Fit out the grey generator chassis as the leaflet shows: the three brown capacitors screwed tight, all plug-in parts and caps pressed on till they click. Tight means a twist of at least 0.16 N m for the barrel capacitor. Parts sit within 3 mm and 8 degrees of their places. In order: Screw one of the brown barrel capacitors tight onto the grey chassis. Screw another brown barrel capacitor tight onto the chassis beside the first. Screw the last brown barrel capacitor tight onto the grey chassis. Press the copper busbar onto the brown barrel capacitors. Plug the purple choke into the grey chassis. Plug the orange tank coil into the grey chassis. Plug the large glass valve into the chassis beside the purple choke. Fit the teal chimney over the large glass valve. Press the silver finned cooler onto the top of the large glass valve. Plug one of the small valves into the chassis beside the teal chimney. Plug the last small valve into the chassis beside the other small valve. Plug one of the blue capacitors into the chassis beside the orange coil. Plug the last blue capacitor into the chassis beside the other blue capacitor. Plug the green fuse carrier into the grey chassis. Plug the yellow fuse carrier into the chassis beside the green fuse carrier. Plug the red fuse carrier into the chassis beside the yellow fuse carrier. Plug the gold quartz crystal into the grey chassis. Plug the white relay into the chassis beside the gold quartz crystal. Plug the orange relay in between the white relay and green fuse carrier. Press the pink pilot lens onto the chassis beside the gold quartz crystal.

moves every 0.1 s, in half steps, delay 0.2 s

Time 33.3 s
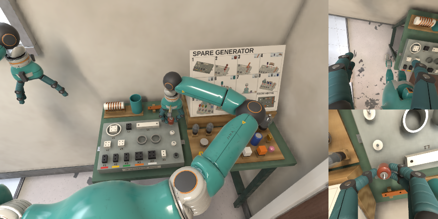C549 R506682393500600500400499508026t500478645i512521646m488522647e570628356 L386628377500600499598500519126t500575645i512426647m488426647e348598320

R500500502500404500500t500498500
R500500502500388500500t500499500i500501500m500501500
R498500502500386500500i500501500e500500500
R498500500500386500500i500501500
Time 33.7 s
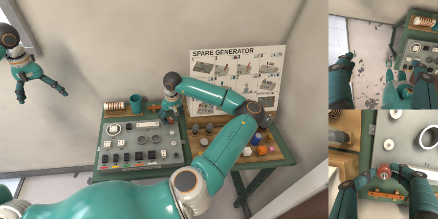C549 R506682394499600500409500458030t500476645i512523646m488524647e570629356 L386628377500600499598500519126t500575645i512426647m488426647e348598320

R498498500500386500500t500499500
R498500500500386500500i500501500
R500500500500386500500
R498500500500386500500e498498500
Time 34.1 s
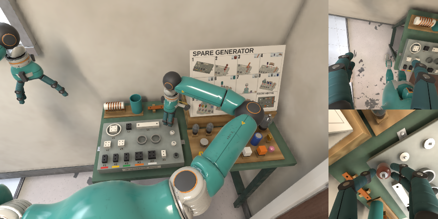C549 R505682394499600500483500402032t500475645i512524646m488524647e570630357 L386628377500600499598500519126t500575645i512426647m488426647e348598320

R498500500500384500500
R498500500500384500500
R498500500500386500500
R500500498500386500500
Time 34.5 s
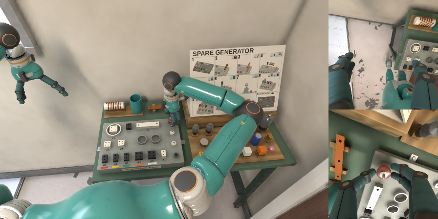C549 R505682394499600500564501423033t500474645i512524646m488524647e570631357 L386628377500600499598500519126t500575645i512426647m488426647e348598320

R500500498498386500500
R500500498498386500500e500502502
R500500498500386500500
R500500498500386500500
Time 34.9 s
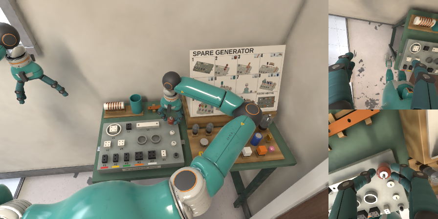C549 R505682393500600500600500499033t500474645i512524646m488524647e569632357 L386628377500600499598500519126t500575645i512426647m488426647e348598320

R500500498500386500500
R502500500500386502500e502500498
R502500500500384502500
R502500500500386500500
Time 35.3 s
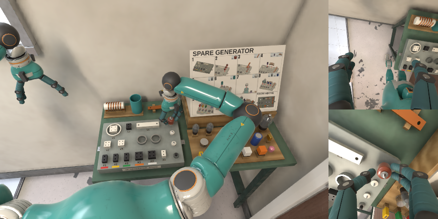C549 R505682393499600500566500575033t500474645i512524646m488524647e570633357 L386628377500600499598500519126t500575645i512426647m488426647e348598320

R500502500500386500500
R502500500500386500500e500500500
R502500500500386500500
R502500500500386500500
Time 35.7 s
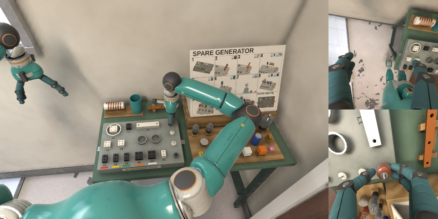C549 R505682393499600500496500600033t500474645i512524646m488524647e570634357 L386628377500600499598500519126t500575645i512426647m488426647e348598320

R502500500500394500500
R500500502500432500500
hold
R500500500
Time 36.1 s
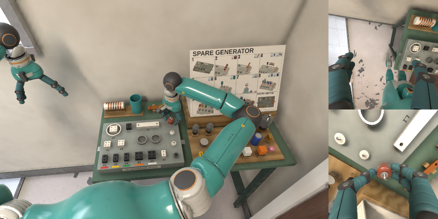C549 R506682393499600501426499567033t500474645i512524646m488524647e570635357 L386628377500600499598500519126t500575645i512426647m488426647e348598320

hold
Rt500504500i500496500m500496500
hold
R500498500500504500500t500501500i500500501m500499500
R500498500500508500500t500508497i500494498m500494498
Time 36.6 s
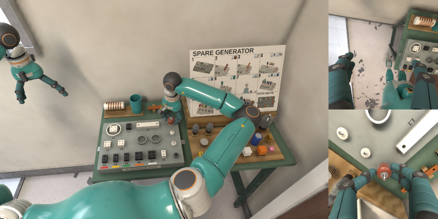C549 R506682393499600500423499564029t500476645i512523646m488523647e570635357 L386628377500600499598500519126t500575645i512426647m488426647e348598320

R500498500500520500500t500517493i500487495m500486495
R500500500500556500500t500518493i500486495m500485495e502492498
R498500498500594500500t500515494i500488496
R498498498500612500500t500516494i500488496
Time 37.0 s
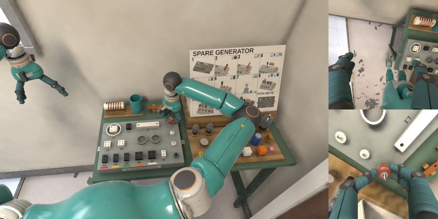C549 R506682393499600500439499579023t500480644i512520646m488520646e570634357 L386628377500600499598500519126t500575645i512426647m488426647e348598320

R498498500500614500500t500517493i500487496m500485495
R498498500500614500500t500519492i500485495m500483494
R498498500500616500500t500521491i500483494m500482493e496490502
R500498500500616500500
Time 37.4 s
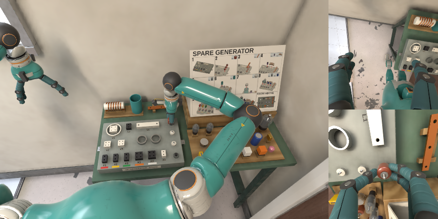C549 R505682393499600500508500600022t500480644i512519646m488520646e570634357 L386628378500600499598500519126t500575645i512426647m488426647e348598320

R500498500500614500500i500484495m500482494
R500498500500614500500t500520492i500485495m500483494
R500498500500616498500
R500500500500616498500t500518492i500486495m500484494e498492502
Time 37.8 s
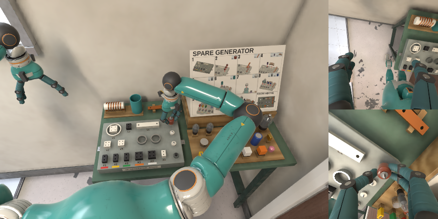C549 R505682393499600500581501559022t500481644i512519646m488520646e570633357 L386628378500600499598500519126t500575645i512426647m488426647e348598320

R500500500500614500500t500517493i500487496m500485495
R500498500500614500500t500516494i500488496m500486495
R502498500500616500500
R502500500500614500500t500515494i500489496e500490498 Le500500498
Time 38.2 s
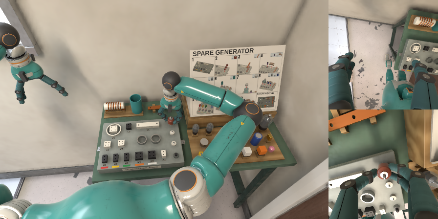C549 R505682394499600500594501465022t500480644i512519646m488520646e569632357 L386628378500600499598500519126t500575645i512426647m488426647e348598320

R502500500500614500500m500487496
R502500498500614500500t500514495
R500500498500614498500
R500500498500616498500
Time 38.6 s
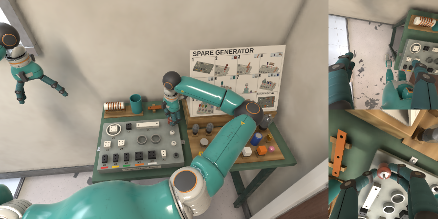C549 R505682394499600500535501406022t500480645i512519646m488520646e570630357 L386628377500600499598500519126t500575645i512426647m488426647e348598320

R502500498500616500500i500491497m500489496
R502500498500614500500t500514495e502490496
R500500498500614500500t500513495
R500500498500616500500
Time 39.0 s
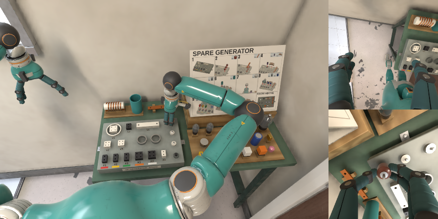C549 R506682394499600500461500408022t500480645i512519646m488520646e570630357 L386628378500600499598500519126t500575645i512426647m488426647e348598320

R500500498500616500500
R500500498500614500500
R500500498500606500500e502490496
R500500498500568500500
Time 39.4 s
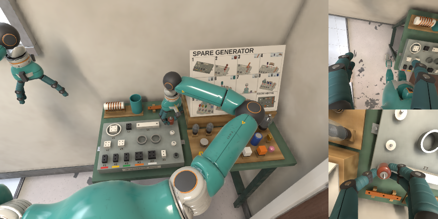C549 R506682393500600500404500471023t500480645i512519646m488520646e570629356 L386628378500600499598500519126t500575645i512426647m488426647e348597320

hold
hold
hold
Rt500507498i500496499m500494499
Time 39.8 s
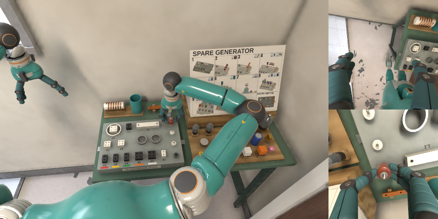C549 R506682393499600500401499510023t500480645i512519646m488520646e570627356 L386628378500600499598500519126t500575645i512426647m488426647e348598320

R500498500500496500500t500499500i500499500m500499500
R500498500500492500500t500498500i500501500m500501500
R500500500500480500500t500497500i500502500m500503500
R500500500500444500500
R500500502500406500500
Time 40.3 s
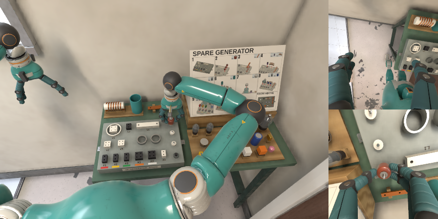C549 R506682393500600500400499503027t500477645i512521646m488522647e570628356 L386628377500600499598500519126t500575645i512426647m488426647e348598320

R500500502500390500500i500501500
R500500502498386500500t500499500i500502500
R500500502498386500500m500501500e498502502
R498500502500386502500i500502500
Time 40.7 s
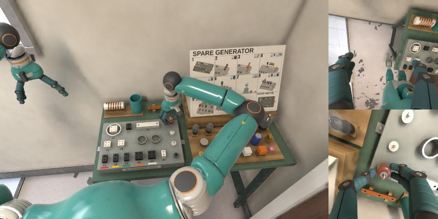C549 R506682393500600500420500441029t500476645i512522646m488523647e570629356 L386628377500600499598500519126t500575645i512426647m488426647e348598320

R498500500500384502500
R498500498500384500500
R498500500500386500500e498502502
R498500500500386500500
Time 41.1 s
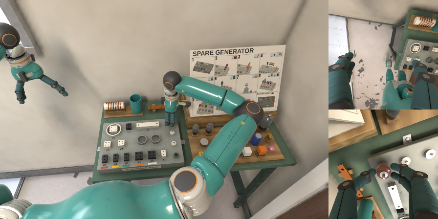C549 R505682394499600500493500400032t500475645i512524646m488524647e570630357 L386628377500600499598500519126t500575645i512426647m488426647e348598320

R498500500500386500500
R498500498500384502500
R500500498500386502500e502502496
R500500498500386500500
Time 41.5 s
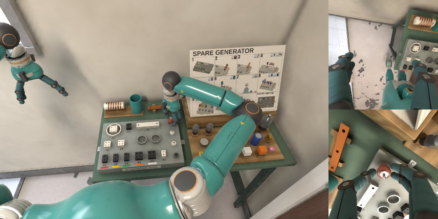C549 R505682394500600500572500430032t500475645i512524646m488524647e569631357 L386628377500600499598500519126t500575645i512426647m488426647e348598320

R500500498500386500500
R500500498500386500500
R500500500500386500500e502500500
R500500500500386500500
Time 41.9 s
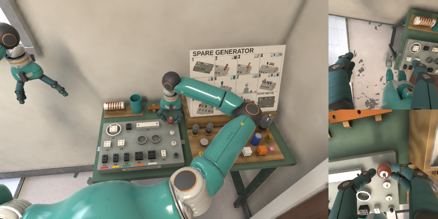C549 R505682393500600500598500520032t500475645i512524646m488524647e569632357 L386628377500600499598500519126t500575645i512426647m488426647e348597320

R502500498500386502500
R502500498498386502500
R502500500500386500500
R500500500500386500500e500498500
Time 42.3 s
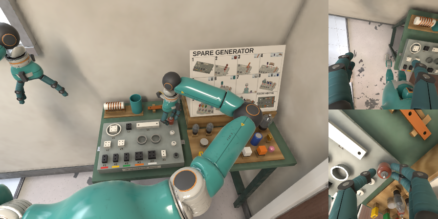C549 R505682393499600500558500582032t500475645i512524646m488524647e570633357 L386628377500600499598500519126t500575645i512426647m488426647e348598320

R502502500500386500500
R502500500500386500500
R502500500500386500500
R502500502500392500500
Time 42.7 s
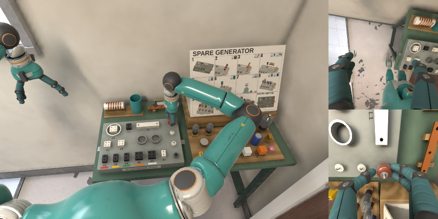C549 R505682393499600500465500594032t500475645i512524646m488524647e570634357 L386628377500600499598500519126t500575645i512426647m488426647e348597320

R500500502500434500500
R500500500500476500500
hold
R500500500
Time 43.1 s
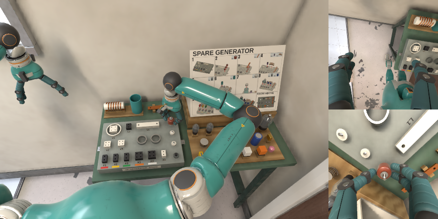C549 R506682393499600500423499564032t500475645i512524646m488524647e570635357 L386628377500600499598500519126t500575645i512426647m488426647e348597320

Rt500503500i500496500m500495500
R498500500500502500500t500504500
R498500500500504500500t500502500i500498500m500497500
R500502500498508500500t500512496i500491497m500490496
R500502500498520500500t500516494i500488496m500487495
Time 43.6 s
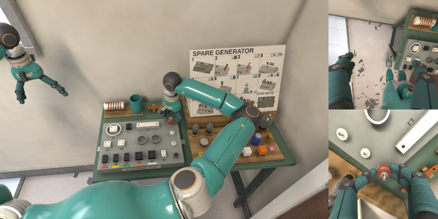C549 R506682393500600500424499565026t500478645i512521646m488521647e570635357 L386628377500600499598500519126t500575645i512426647m488426647e348597320

R500500500500556500500t500512495i500492497m500490496
R498500500502594500500t500513495i500491497m500489496e502490498
R498500500500612498500
R498498500500614500500t500516494i500489497m500487496
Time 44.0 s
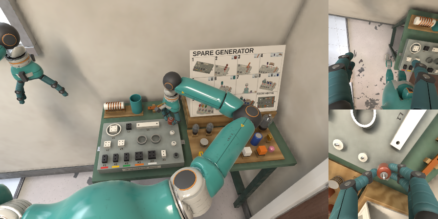C549 R505682393499600500447500585023t500480644i512519645m488520646e570635357 L386628377500600499598500519126t500575645i512426647m488426647e348597320

R498500500500614500500t500518493i500487496m500484495
R500500500500614500500t500521491i500485495m500483494
R500500500500614498500m500482494e496490502
R498500500500616498500t500520492m500483494
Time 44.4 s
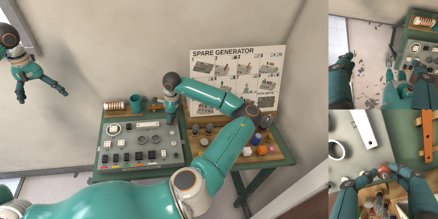C549 R505682393499600500530500595022t500480644i512519646m488520646e570634357 L386628377500600499598500519126t500575645i512426647m488426647e348598320

R498500500500614500500t500519492i500486495
R500500500500614500500t500515494i500488496m500486495
R500500500500616500500t500516494m500485495
R500500500500614500500e500492500
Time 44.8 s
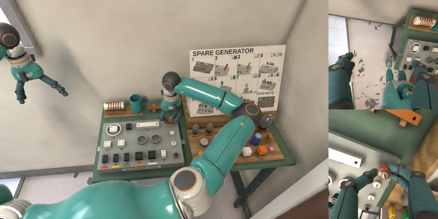C549 R505682393499600500592501539022t500480644i512519646m488520646e569632357 L386628378500600499598500519126t500575645i512426647m488426647e348598320

R500500500500614500500
R500500500500614498500
R500500500500616498500t500515495i500489497m500487496
R500500500500614500500e500490498 Le500500498
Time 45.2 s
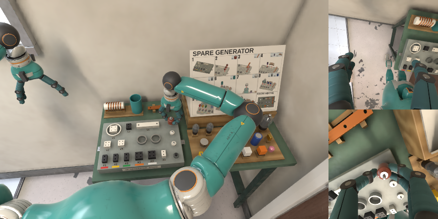C549 R505682394499600500589501455022t500480644i512519646m488520646e569632357 L386628377500600499598500519126t500575645i512426647m488426647e348597320

R500500500500614500500
R500500498500616498500t500513495i500490497m500488496
R500500498500614498500t500512495i500491497m500489496
R500500498500614500500t500511496i500493498m500490497
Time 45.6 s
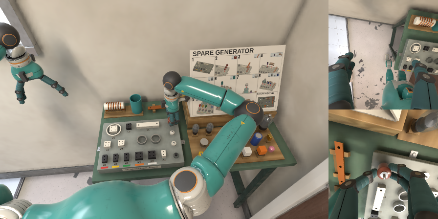C549 R505682394499600500524500403022t500480645i512519646m488520646e569630357 L386628377500600499598500519126t500575645i512426647m488426647e348597320

R500500498500614500500t500510496
R500500500500614500500m500491497e500492498
R500500500500614500500 Le498506504
R500500500500616500500t500512496i500492497m500490497
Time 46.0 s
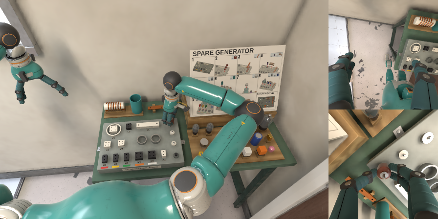C549 R506682394499600500442499419023t500479645i512519646m488520646e570630357 L386628377500600499598500519126t500575645i512426647m488426647e348597320

R500500500500614498500
R500500500500606498500t500513495i500491497m500489496
R500500500500568500500
hold
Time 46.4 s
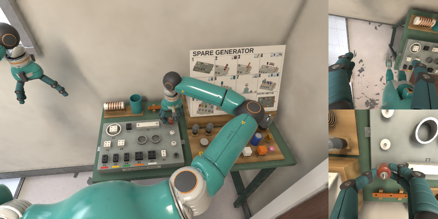C549 R506682393500600500400500500023t500480645i512519646m488520646e570629356 L386628377500600499598500519126t500575645i512426647m488426647e348598320

Rt500511496i500493498m500491497
Rt500509497i500494498m500492498
Rt500507498i500496499m500494499
R500500500502500500500t500502499i500498499m500498499
R500500500502498500500t500499500i500501500m500501500
R500500500502492500500t500498500i500502500m500502500
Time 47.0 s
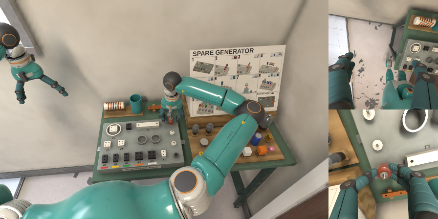C549 R506682393499600500401499511023t500479645i512519646m488520647e570629356 L386628377500600499598500519126t500575645i512426647m488426647e348598320

R500500502500480500500t500498500i500502500m500502500
R500500502500446498500e496496502
R498500502500412498500
R498500500500398500500
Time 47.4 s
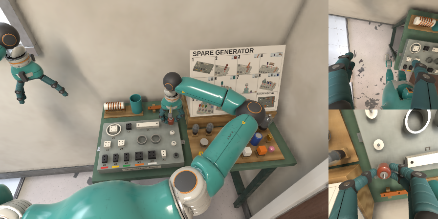C549 R506682394499600501400499498028t500477645i512522646m488523647e570628356 L386628377500600499598500519126t500575645i512426647m488426647e348598320

R500500500498396500500i500501500m500501500
R500500500500394500500
R498500502500392500500e498502502
R498500502500394500500t500499500i500501500
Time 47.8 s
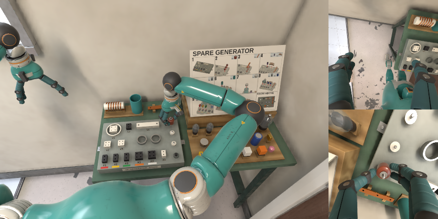C549 R505682394500600501429500429029t500476645i512522646m488523647e570630356 L386628377500600499598500519126t500575645i512426647m488426647e348598320

R498500500500394500500
R500502500500394498500i500501500
R500500500500394498500e496498502
R498500500498394500500
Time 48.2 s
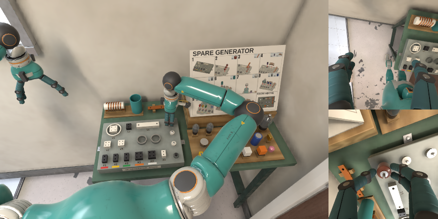C549 R505682394499600501492501400031t500476645i512523646m488524647e570630357 L386628377500600499598500519126t500575645i512426647m488426647e348598320

R498500498498394500500t500499501
R498502498500394500500
R498498498500394500500
R500500498500394500500
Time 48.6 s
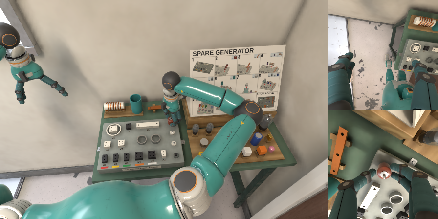C549 R505683394500600500566500425031t500475645i512524646m488524647e569631357 L386628377500600499598500519126t500575645i512426647m488426647e348598320

R500500498500394500500e502502500
R502500500500394500500
R500500500500402500500
R500500500500438500500
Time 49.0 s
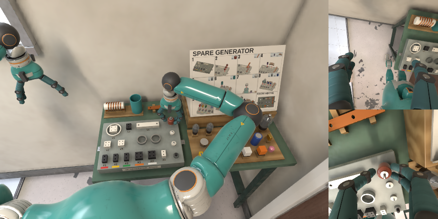C549 R505683393500600501600500496032t500474646i512524646m488524647e569632357 L386628377500600499598500519126t500575645i512426647m488426647e348598320

hold
hold
hold
R502500498t500506500i500496501m500495500
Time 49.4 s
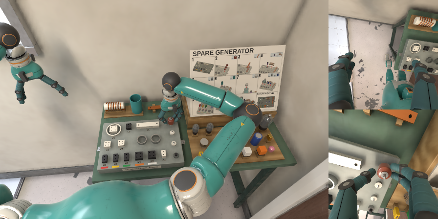C549 R505682393499600501591500542032t500474646i512524646m488524647e570633357 L386628377500600499598500519126t500575645i512426647m488426647e348598320

R502502498498504500500
R502502500498508500500i500495500m500495500
R500500500498518498500t500505498i500496499m500497499
R500500500500548498500t500515494i500490496m500490496e500492502
R500502500502578500500t500522490i500485494m500485494
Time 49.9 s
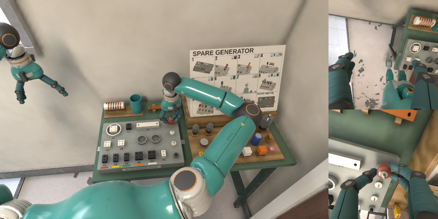C549 R505682393499600500592500539025t500478646i512521647m488521647e570633357 L386628377500600499598500519126t500575645i512426647m488426647e348598320

R500500502502592500500t500519492i500486495m500487495
R500500502500594500500t500520492i500484495m500485495
R502500502500594500500t500522491i500483494m500484495
R502498502500594500500
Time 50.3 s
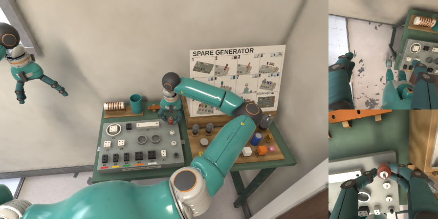C549 R505683393500600500598500481022t500480645i512520646m488519646e569632357 L386628377500600499598500519126t500575645i512426647m488426647e348598320

R502500500500594500500e500492500
R502500500500594500500
R502500500502594500500t500520492i500485495m500486495
R502500500500592498500
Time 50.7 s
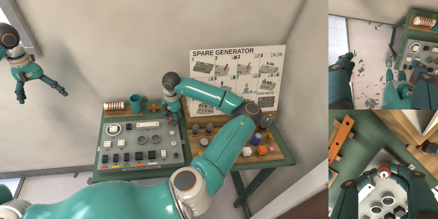C549 R505683394500600500568500427022t500480645i512520646m488518646e569631357 L386628377500600499598500519126t500575645i512426647m488426647e348598320

R504500500500584498500t500519492i500486495m500487495
R504500500500576500500t500518493i500487496m500488496e502490496 Le502500500
R504500498500574500500
R502500498500574500500
